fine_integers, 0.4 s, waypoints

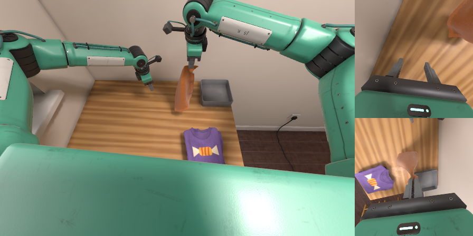R 606 0 347, 13 2 -99, 99 10 13, 4. L 671 222 140, 19 -7 -98, -89 -44 -14, 60. Base. Head 6 60. Camera 123 8 735, 49 5 -87, 10 -99 0
60603,37,34655,20445,22626,1541,371,67139,22237,13960,-26128,16365,-3041,5978,0,0,0,1032,10462

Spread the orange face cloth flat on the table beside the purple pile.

60603,37,34855,20901,22225,1633,3,67143,22209,13979,-26128,16366,-3039,5978,-34,-27,-2,1033,10457
